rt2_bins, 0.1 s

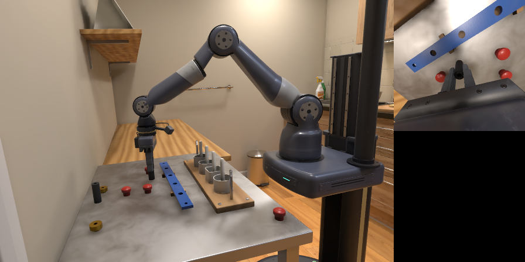R 595 -127 48, 0 0 -100, 21 98 0, 20. Base. Camera 644 725 342, -26 -95 -20, -96 27 -6

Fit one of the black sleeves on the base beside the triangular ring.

0 127 128 134 128 128 128 255 128 128 128
